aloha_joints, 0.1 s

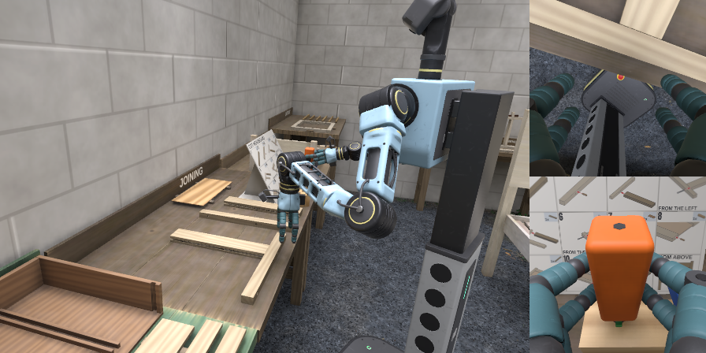R joints 9 35 -15 83 94 -21 29, 625 -264 953, 86 43 -28, 45 -89 0, 34, tips 19 -24 130, 19 26 131, -19 26 131, -19 -24 130. L joints -25 31 5 131 31 -103 152, 294 306 886, 0 0 -100, 70 -71 0, 78, tips 18 47 131, 19 -47 131, -19 -48 131, -19 47 131. Torso joints 796. Base. Camera -303 1081 1376, 64 -71 -31, -73 -68 4
[-0.431, 0.543, 0.088, 2.292, 0.541, -1.800, 2.646, 0.70, 0.018, 0.047, 0.131, 0.019, -0.047, 0.131, -0.019, -0.048, 0.131, -0.019, 0.047, 0.131, 0.163, 0.614, -0.268, 1.456, 1.634, -0.367, 0.511, 0.31, 0.019, -0.024, 0.130, 0.019, 0.026, 0.131, -0.019, 0.026, 0.131, -0.019, -0.024, 0.130, 0.796, 0.000, 0.000, 0.000]

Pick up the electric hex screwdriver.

[-0.432, 0.543, 0.089, 2.293, 0.541, -1.799, 2.646, 0.71, 0.018, 0.047, 0.131, 0.019, -0.048, 0.131, -0.019, -0.048, 0.131, -0.019, 0.048, 0.131, 0.164, 0.620, -0.270, 1.463, 1.628, -0.366, 0.525, 0.17, 0.019, 0.014, 0.107, 0.019, -0.029, 0.085, -0.019, -0.029, 0.085, -0.019, 0.028, 0.087, 0.796, 0.000, 0.000, 0.000]
